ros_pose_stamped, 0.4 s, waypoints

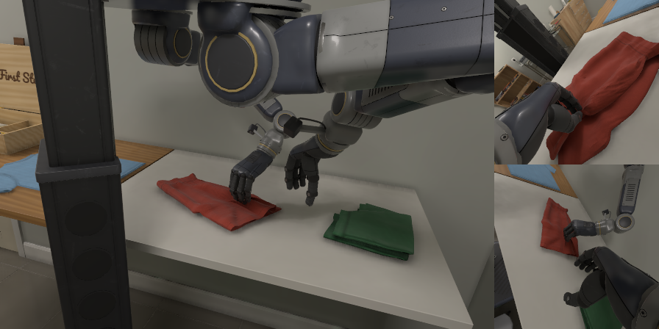R 295 -78 152, 1 -1 -100, 12 99 -1, 60, tips 15 9 124, 21 85 126, 4 84 125, -12 85 122, -28 87 109. L 278 156 28, -8 -2 -100, 97 21 -8, 0, tips 16 -44 121, 20 -58 124, 5 -56 123, -13 -55 122, -28 -57 110. Base. Camera -119 -584 462, 45 81 -37, 89 -46 7
right_pose: {position: {x: 0.2953, y: -0.0782, z: 0.1522}, orientation: {x: 0.058, y: 0.998, z: -0.004, w: 0.003}}
right_gripper: {position: 0.0603}
right_thumb: {thumb_x: 0.0152, thumb_y: 0.0093, thumb_z: 0.1244}
right_index: {index_x: 0.0206, index_y: 0.0848, index_z: 0.1256}
right_middle: {middle_x: 0.0041, middle_y: 0.0844, middle_z: 0.1254}
right_ring: {ring_x: -0.0123, ring_y: 0.0848, ring_z: 0.1220}
right_little: {little_x: -0.0279, little_y: 0.0872, little_z: 0.1090}
left_pose: {position: {x: 0.2777, y: 0.1555, z: 0.0283}, orientation: {x: -0.626, y: -0.779, z: 0.031, w: 0.026}}
left_gripper: {position: 0.0000}
left_thumb: {thumb_x: 0.0158, thumb_y: -0.0444, thumb_z: 0.1212}
left_index: {index_x: 0.0200, index_y: -0.0581, index_z: 0.1245}
left_middle: {middle_x: 0.0047, middle_y: -0.0561, middle_z: 0.1231}
left_ring: {ring_x: -0.0128, ring_y: -0.0553, ring_z: 0.1218}
left_little: {little_x: -0.0277, little_y: -0.0571, little_z: 0.1096}
base: {forward: 0.0000, left: 0.0000, turn_left: 0.000}

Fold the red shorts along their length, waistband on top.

right_pose: {position: {x: 0.2954, y: -0.0784, z: 0.1522}, orientation: {x: 0.058, y: 0.998, z: -0.005, w: 0.003}}
right_gripper: {position: 0.0602}
right_thumb: {thumb_x: 0.0153, thumb_y: 0.0087, thumb_z: 0.1246}
right_ring: {ring_x: -0.0123, ring_y: 0.0850, ring_z: 0.1220}
right_little: {little_x: -0.0278, little_y: 0.0872, little_z: 0.1090}
left_thumb: {thumb_x: 0.0193, thumb_y: -0.0712, thumb_z: 0.1071}
left_index: {index_x: 0.0200, index_y: -0.0391, index_z: 0.1175}
left_middle: {middle_x: 0.0044, middle_y: -0.0478, middle_z: 0.1207}
left_ring: {ring_x: -0.0128, ring_y: -0.0524, ring_z: 0.1218}
left_little: {little_x: -0.0278, little_y: -0.0544, little_z: 0.1096}
base: {forward: -0.0002, left: -0.0002, turn_left: 0.000}
